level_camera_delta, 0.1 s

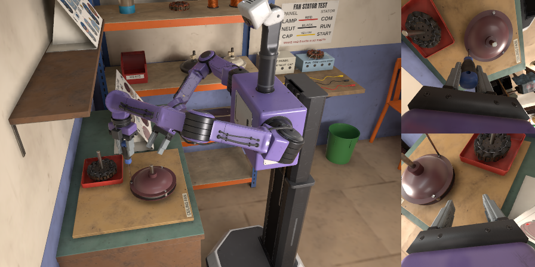R -217 902 1258, -47 71 -52, -74 0 68, 66. L -292 769 1057, -1 100 -2, 90 0 -44, 33. Base. Camera 988, -1 55 84, 100 1 0

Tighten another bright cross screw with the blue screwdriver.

R499500500 L500499501501547499467 B500500500
